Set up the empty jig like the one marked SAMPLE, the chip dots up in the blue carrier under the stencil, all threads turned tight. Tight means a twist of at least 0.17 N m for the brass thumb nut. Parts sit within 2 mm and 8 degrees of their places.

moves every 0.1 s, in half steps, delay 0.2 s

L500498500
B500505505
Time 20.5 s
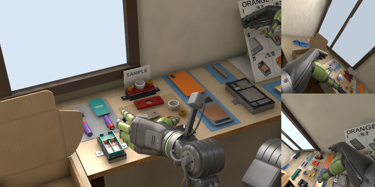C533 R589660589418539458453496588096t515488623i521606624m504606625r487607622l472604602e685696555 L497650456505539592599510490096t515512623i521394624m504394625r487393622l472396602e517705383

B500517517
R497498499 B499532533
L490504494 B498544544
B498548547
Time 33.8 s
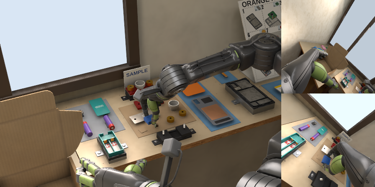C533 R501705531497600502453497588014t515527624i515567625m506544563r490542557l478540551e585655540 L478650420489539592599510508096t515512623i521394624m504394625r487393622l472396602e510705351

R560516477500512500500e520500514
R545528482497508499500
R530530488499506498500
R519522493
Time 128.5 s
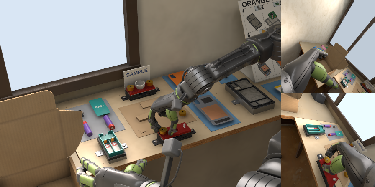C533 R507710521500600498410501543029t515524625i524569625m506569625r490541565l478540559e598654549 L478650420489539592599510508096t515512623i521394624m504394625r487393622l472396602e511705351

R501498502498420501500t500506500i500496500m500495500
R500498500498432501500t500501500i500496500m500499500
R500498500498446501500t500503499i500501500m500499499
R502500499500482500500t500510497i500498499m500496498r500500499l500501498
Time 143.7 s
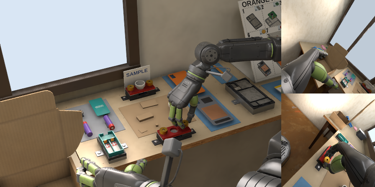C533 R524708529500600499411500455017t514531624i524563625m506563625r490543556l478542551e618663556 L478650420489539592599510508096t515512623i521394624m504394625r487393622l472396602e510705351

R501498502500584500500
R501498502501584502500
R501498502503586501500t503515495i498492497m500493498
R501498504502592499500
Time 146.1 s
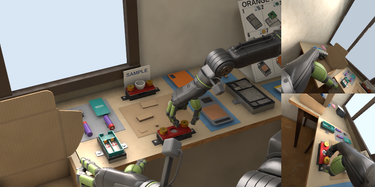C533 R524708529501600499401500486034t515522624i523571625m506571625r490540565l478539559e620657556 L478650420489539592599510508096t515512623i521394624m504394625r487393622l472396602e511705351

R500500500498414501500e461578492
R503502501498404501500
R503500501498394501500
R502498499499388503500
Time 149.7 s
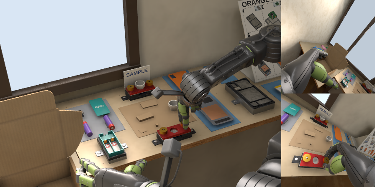C533 R524709529500600499500501600020t515527624i524562625m506562625r490543556l478542551e590652544 L478650420489539592599510508096t515512623i521394624m504394625r487393622l472396602e510705351

R501500502498406501500
R500498500498392501500t500499500m500503500r500498504l500499503
R499498498498388501500r500499504
R499498498498394501500i500501500r500498507l501498506
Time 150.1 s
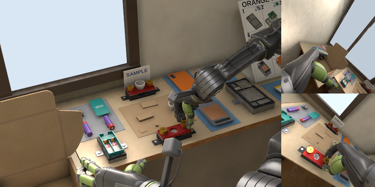C533 R524709529500600498449502586028t515524624i524568625m506567625r490543556l478542551e599649548 L478650420489539592599510508096t515512623i521394624m504394625r487393622l472396602e510705351

R499498498498400501500l500499503e567516521
R500498500499408503500r500499505l500500503
R500498500499414503500r500500502l500500502
R501498502498420501500r500500502
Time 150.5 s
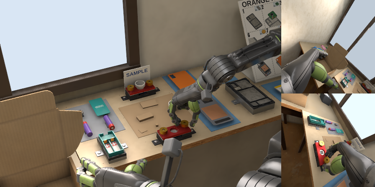C533 R524709529501600499402501519029t515524624i524569625m506569625r490540564l478540557e618653555 L478650420489539592599510508096t515512623i521394624m504394625r487393622l472396602e511705351

R501498502498422501500l501500501
R500498500498420501500l501500501e485552501
R500498500498420501500e471578495
R502500499498408501500
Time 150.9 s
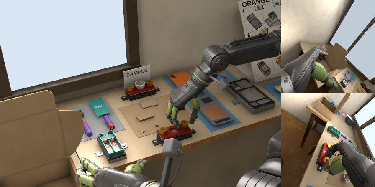C533 R523708529500600499407500462030t515524624i524569625m506569625r490540566l479540558e619661556 L478650420489539592599510508096t515512623i521394624m504394625r487393622l472396602e511705351

R503502501498396501500t500505500i500497500m500496500l500499501
R503500501499390503500m500495500
R502498499499392503500t500505500i500497500m500495500
R502498499500410500500t500504500i500497500m500495500
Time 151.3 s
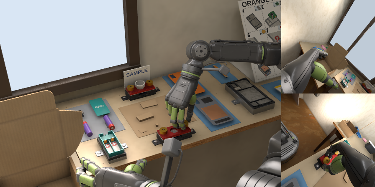C533 R523709529500600498456498410024t515528624i524567625m506566625r490540566l479539559e605670552 L478650420489539591599510508096t515512623i521394624m504394625r487393622l472396602e511705351

R502496499500434500500t500499500i500497501m500497500
R503498501502484499500i500497501m500499500
R501498502502530499500t499506499i499500500m500499500
R503500503504570501500t500513497i499498498m500496498r500500498l500501498e565504535
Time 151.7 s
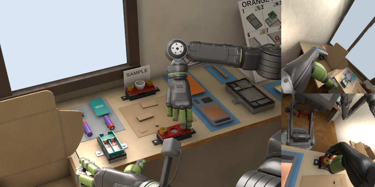C533 R523709528500600498499498400022t516526625i524563626m506562625r490540566l479539560e593670546 L477650420489539592599510508096t515512623i521394624m504394625r487393622l472396602e511705351

R503500501504596501500r500500497l501500497
R503498501502608499500t502509498i500498499m500495498r500500497l501501497
R502496499500608500500t503510498i500497500m499493498r500500497l501501497e584482528
R502498499501600502500t503512497i499496499m499492497r500500497
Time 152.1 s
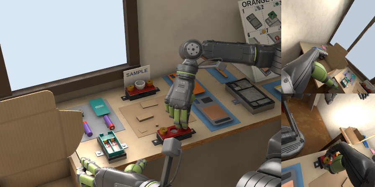C533 R523709529500600499449500414018t514530624i523563624m506563625r490540564l479539557e604671552 L478650420489539591599510508096t515512623i521394624m504394625r487393622l472396602e510705351

R502498499501590502500t503514496i499495498r500500497l500500498
R502498499501586502500t503516495i499494498m500491496r500500497l500500498
R502498499503586501500t504516495l500500498
R500498500503586501500r500501497l500501498e494488500
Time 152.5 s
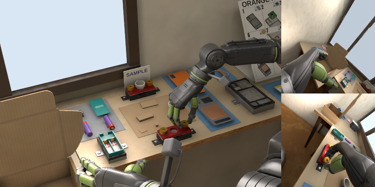C533 R524709529501600498405500468017t514530624i523563624m506562625r490540560l479540554e618667556 L478650420489539592599510508096t515512623i521394624m504394625r487393622l472396602e510705351

R500498500503588501500l500501498
R500496500503594501500
R500496500503602501500r499501499l500501499e437480484
R501496502503608501500
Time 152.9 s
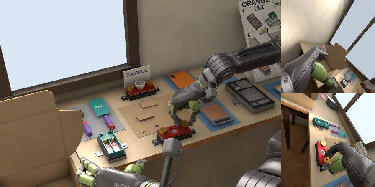C533 R524709529500600498408501539017t515531624i523563625m506562625r490541557l479541551e615663556 L478650420489539592599510508096t515512623i521394624m504394625r487393622l472396602e511705351

R501496502502610499500
R501498502502610499500t502515495r500502499e405476457
R501498502504602499500t501509498i499496499m500495498r500501500e413448452
R501496504504580499500t500501500i500499500m500499500r500499500e434442455
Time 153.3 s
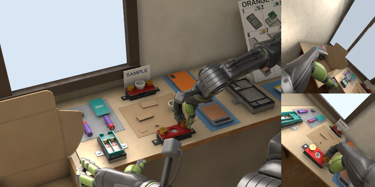C533 R524709529500600497464503593017t516530624i524563625m506562625r490542556l478542551e598660549 L478650420489539592599510508096t515512623i521394624m504394625r487393622l472396602e510705351

R501496504502554499500t500498500i500502500m500502500e459460468
R503496503502526499500t501497500i500505500m500504500
Rt501497500i500505500m500504500
Ri500501500
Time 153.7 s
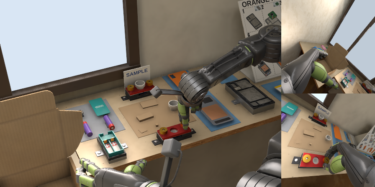C533 R524709529500600498505502600022t515527625i523565625m506564625r490541556l478542551e589651543 L478650420489539592599510508096t515512623i521394624m504394625r487393622l472396602e510705351

R501498502
Ri500499500m500502500r500499502l500499502
R500498500500498500500t500499500i500501501m500502500r500501504l500499503
R501500502500480500500i500502501m500502500r500499505l501498506
R503500501500456500500l500499504
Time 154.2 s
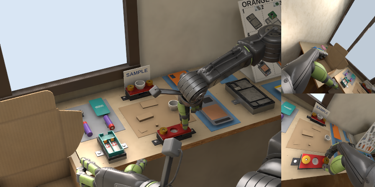C533 R524709529500600498505502600026t516525625i523567625m506567625r490541557l478542551e589651543 L478650420489539592599510508096t515512623i521394624m504394625r487393622l472396602e510705351

R503500501498428501500r500498504l500500503
R503500501498404501500l500500502e575496540
R500498500498392501500r500500502
R502498499498390501500r500501502e588508535
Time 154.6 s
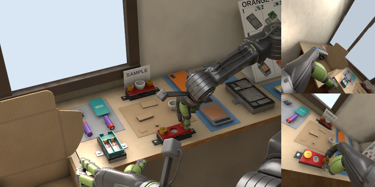C533 R524709529500600498475502597029t515525625i523568626m506569625r490540562l478540557e595651547 L478650420489539592599510508096t515512623i521394624m504394625r487393622l472396602e510705351

R502500499498396501500l501500501
R502500499498402501500e563508518
R500498500498408501500r500500501e546504512
R501498502497416503500l500499501
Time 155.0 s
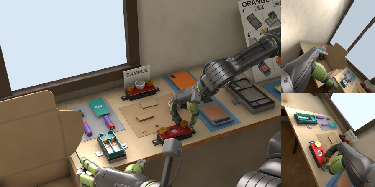C533 R524709529501600499409502542029t515525625i523568626m506569625r490540565l479540559e616653555 L478650420489539592599510508096t515512623i521394624m504394625r487393622l472396602e511705351

R501500502496420501500
R501498502498420501500
R498498501499420503500e484556501
R500500500498418501500e469578496
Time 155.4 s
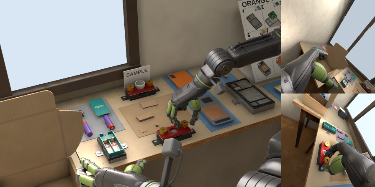C533 R524709529501600498401500489029t515525625i523568626m506569625r490540566l479539560e620655556 L478650420489539592599510508096t515512623i521394624m504394625r487393622l472396602e511705351

R503502501500408500500e447572487
R503500501500396500500t500506500i500494500m500495500
R502496499499390503500
R502500499498392501500i500494500m500495500
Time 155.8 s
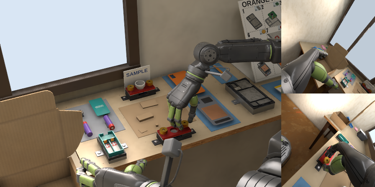C533 R523709529500600498432499426029t515525625i523568626m506569625r490540566l479539560e609670554 L478650420489539591599510508096t515512623i521394624m504394625r487393622l472396602e511705351

R502500499500412500500i500499499m500499499
R502498499500440500500t500508497i500497498m500498498r500501498l500500499
R503498501502488499500t500515495i499494498m500495498r500500497l501500497e492488494
R501498502503534501500t500518494i499493498m500494498r500500497
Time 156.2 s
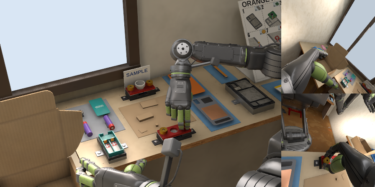C533 R524709529500600498496498400020t516528625i524562625m506564625r490540566l479539560e593670546 L478650420489539591599510508096t515512623i521394624m504394625r487393622l472396602e511705351

R501498502504574501500r500500497l501501497
R500498500504598499500t500511497i499495499m500496499r500500497
R500498500502608499500r500500497l501500498e593490536
R501498502503606501500r500500497l500500498
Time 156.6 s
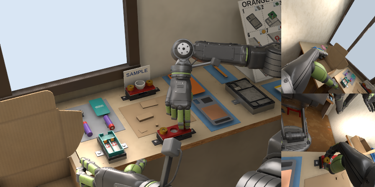C533 R524709529500600498474498404017t516530624i524561625m506563624r490540563l479539557e600671550 L478650420489539591599510508096t515512623i521394624m504394625r487393622l472396602e511705351

R501498502501598502500t501511497l500500498
R501498502501590502500t502513497i499494498m500495498r500501497l500500498
R501498502500586500500t502515496i499493498m499494498l500501498
R501498502500584500500t502516495m499493497
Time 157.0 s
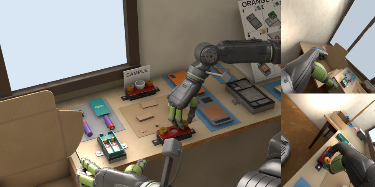C533 R524709529500600499414500448017t515530624i524561625m506563625r490540559l479540554e617667556 L478650420489539592599510508096t515512623i521394624m504394625r487393622l472396602e510705351

R501498504500586500500r499501499l500501499
R501498504500590500500l500501499
R501498504500596500500i498492497r500501499
R501498504502602499500
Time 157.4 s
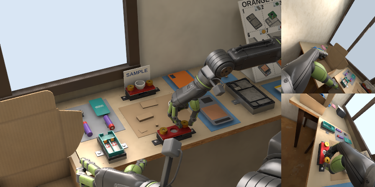C533 R524709529500600498401501516017t516530624i524562625m506563624r490541557l478541552e618661556 L478650420489539592599510508096t515512623i521394624m504394625r487393622l472396602e510705351

R501498504502610499500t501512497i498493498m500495498r500502499
R503498503502612499500t501510497i499494498m500496498
R503498503502612499500e410486459
R503498503502598499500t500505498i500497499m500498499r500499500e421462455
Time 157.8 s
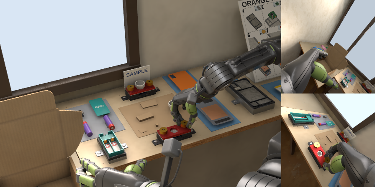C533 R524709529500600498431502573017t516530624i523562625m506562624r490542556l478541551e607660553 L478650420489539592599510508096t515512623i521394624m504394625r487393622l472396602e510705351

R505498502502576499500t500501500i499500500m500500501e442454461
Rt500499500i500503500m500502500e473454476
R503498503500488500500t500497500i500505500m500505500
R503498501498444501500t500497500i500504500e541482522
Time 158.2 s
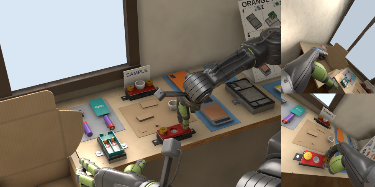C533 R524710529500600498499502600020t516528624i524562625m506563625r490542556l478541551e590652544 L478650420489539592599510508096t515512623i521394624m504394625r487393622l472396602e511705351

R503498501498412501500
R500498500498394501500i500502500r500499502l500499501
R500498500498390501500t499499500i500502500m500501501r500497503l500499503
R499498498498392501500r500499506
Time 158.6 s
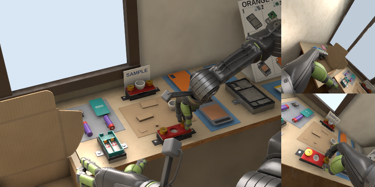C533 R524709529500600498455502589027t516525624i524567625m506567624r490542556l478541551e603650550 L478650420489539592599510508096t515512623i521394624m504394625r487393622l472396602e511705351

R501500497498398501500t499500500m501501501l501499505
R502500499498404501500r500500503
R500498500499412503500r500500502l500500503
R498498501499418503500r500500502l500500502
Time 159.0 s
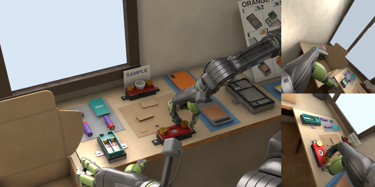C533 R524709529501600498405502532029t515524624i524569625m506569625r490540562l478540556e618654555 L478650420489539592599510508096t515512623i521394624m504394625r487393622l472396602e511705351

R501498502498422501500r500500502l500500502
R501498502498420501500r500500502
R500498500498420501500r500500502e476564498 Le500498500
R500500500498412501500l501499501e456576490
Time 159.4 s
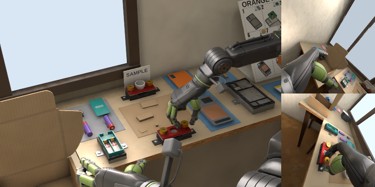C533 R524709529501600499402500480029t515525624i524569625m507569626r490540564l478540558e620658556 L478650420489539592599510508096t515512623i521394624m504394625r487393622l472396602e511705351

R503502501498400501500t500502500m500498500
R503500501498392501500t500505500i500496500m500494500
R502498499499390503500t500505500
R502498499499402503500t500505500i500496500m500495500
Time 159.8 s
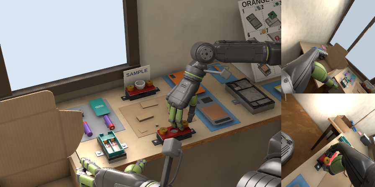C533 R523709529500600498442499419027t515526624i524568625m507567626r490540566l479539560e606671553 L478650420489539591599510508096t515512623i521394624m504394625r487393622l472396602e511705351

R502498499500424500500t499500500i500496501m500499500
R502498499502468499500t499505499i500499500m500498499
R503498501502516499500t500512497i499497499m499495498r500500498l500500498
R503498503502560499500t501519494i499495497m499492496r500500497l500500497e559502530
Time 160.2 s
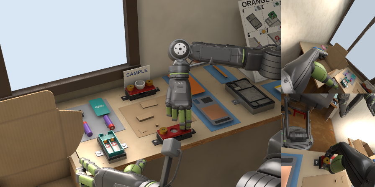C533 R523709529500600497497497400021t516527625i524564625m507563626r490540566l479539560e593671546 L478650420489539591599510508096t515512623i521394624m504394625r487393622l472396602e511705351

R503498501504592499500t501513497i499497499m500495498l501500497
R502498499504604499500t501511497r500500497l501501497
R502498499503606501500t501512497i500496499m500493498r500500497e584488530
R502498499501602502500t502515495i500494498m499492496r500500497l500500498
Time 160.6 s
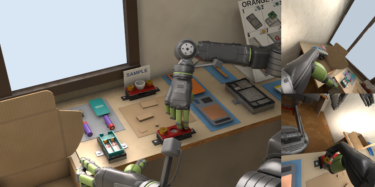C533 R523709529501600499454499411018t515530624i523563625m506562625r490540563l479539557e607671553 L478650420489539591599510508096t515512623i521394624m504394625r487393622l472396602e510705351

R503498501501594502500t502516495i499494498m499491496r500500497l500500498
R501498502501588502500t502517495i499493498m500490496l500500498
R500498500503586501500r500501497l500501498
R503498501503584501500l500501498
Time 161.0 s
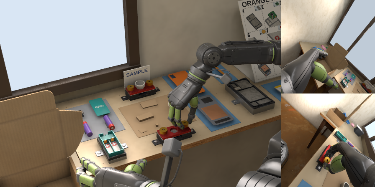C533 R524709529501600498410500457017t515530624i524562625m506562625r491540560l479539554e618668556 L478650420489539592599510508096t515512623i521394624m504394625r487393622l472396602e511705351

R503498501500588500500
R503498501500594500500r499501499l500501499
R503498501502598499500
R503498501502604499500
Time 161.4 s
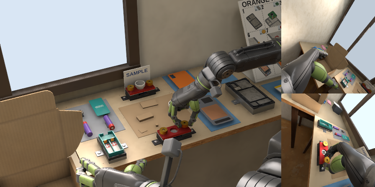C533 R524709529500600498402501518017t515530624i524562625m507562625r491541557l479540552e619663556 L478650420489539592599510508096t515512623i521394624m504394625r487393622l472396602e511705351

R503498501502610499500r500502499l500501499
R503498501502612499500e403488459
R503498501501606497500t501512497i499495499m499493498r500501500e410458453
R503498501503588497500t500504499i500499499m500498499r500499500l500499501e430444456
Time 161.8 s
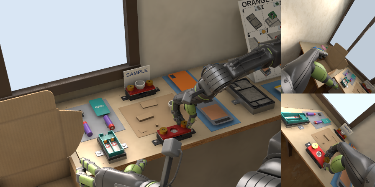C533 R524710529499600497449502586017t515530624i524562625m507562625r490543556l478542551e600662550 L478650420489539592599510508096t515512623i521394624m504394625r487393622l472396602e511705351

R503498503503562497500t500499500i500501500m500501500e449454463
R503498503500532500500t500497500i500504500m500504500r500499500
R503498503500512500500t500496500i500505500m500505500
hold
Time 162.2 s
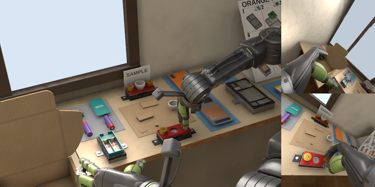C533 R524710529500600498500502600019t515528625i524563625m507563625r490542556l478541551e590654544 L478650420489539592599510508096t515512623i521394624m504394625r487393622l472396602e511705351

Ri500501500
Rm500502500r500499502l501500501
Ri500501501l501499504
R502498499500486500500r500499506l500499503
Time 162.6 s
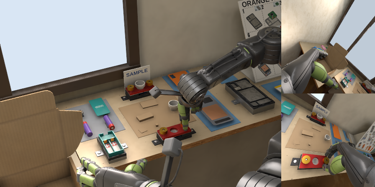C533 R524710529500600498506502600028t515525625i524567625m507568625r490542556l478541552e589653543 L478650420489539591599510508096t515512623i521394624m504394625r487393622l472396602e511705351

R503498501498464501500r500499504l501498503
R503498503498434501500l501499504e550488529
R501498502498408501500r500500502
R500498500498394501500r500500502l500500503e583496539
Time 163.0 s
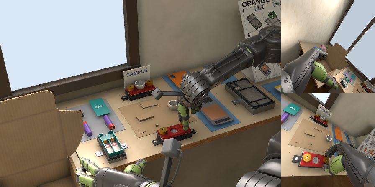C533 R524710529500600498493502600029t515525625i524569626m507569625r490540562l478540555e591653545 L478650420489539592599510508096t515512623i521394624m504394625r487393622l472396602e511705351

R502498499498390501500r500500502
R502496499499394503500r500500502
R500498500499400503500e569510521
R500498500498406501500r500500501e551500512
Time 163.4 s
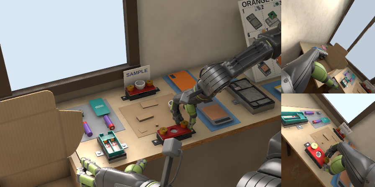C533 R524709529501600498422502562029t515525625i524569626m507569625r490540564l479539559e612653554 L478650420489539592599510508096t515512623i521394624m504394625r487393622l472396602e511705351

R501498502498414501500
R501498502498418501500
R501500502498420501500
R500498500498422501500e492548503
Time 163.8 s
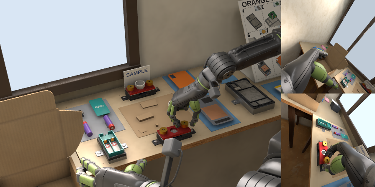C533 R524709529501600499400501499029t515525625i524569626m507569625r490540565l479539559e620655556 L478650420489539592599510508096t515512623i521394624m504394625r487393622l472396602e511705351

R500498500498420501500e476570498
R501500502498412501500e452576489
R503502501498400501500t500503500i499497500m500498500
R502498499498390501500t500506500i499494500m500495500
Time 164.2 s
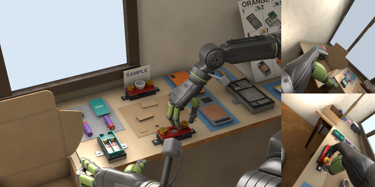C533 R523708529500600499413499451029t515525625i524569626m507569625r490540565l479539559e617664556 L478650420489539592599510508096t515512623i521394624m504394625r487393622l472396602e511705351

R502498499501390502500i500494500m500495500
R502498499501406502500t500505500i500496500m500495500
R503498501500428500500t500503499i500499499m500499499
R503498501500472500500t500509497i499497498m500498498r500501499l500500499
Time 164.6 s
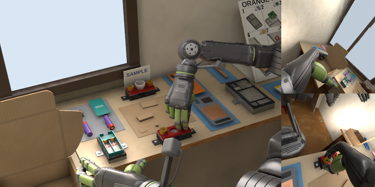C533 R524709529500600498479498402020t516528625i524563626m507564625r490540565l479539559e597671548 L478650420489539591599510508096t515512623i521394624m504394625r487393622l472396602e511705351

R500498500502520499500t499515495i499494498m499495498r500500497l501500497e520494510
R501500502504564499500t499518494i499494498m499494498
R500498500504594499500i499493498r500500497l501501497
R500498500503606501500t500516495m500493497r500500497l501500497e593498538
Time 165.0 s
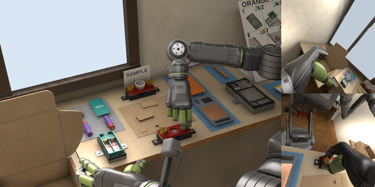C533 R524709529500600498493498400018t517529624i523561625m506563624r490540564l479539558e595670547 L478650420489539591599510508096t515512623i521394624m504394625r487393622l472396602e510705351

R499498503503606501500r500500497l500500498
R499498503501600502500r500500497l500500498
R499498503501592502500r500501497l500501498e549468513
R499498504500588500500
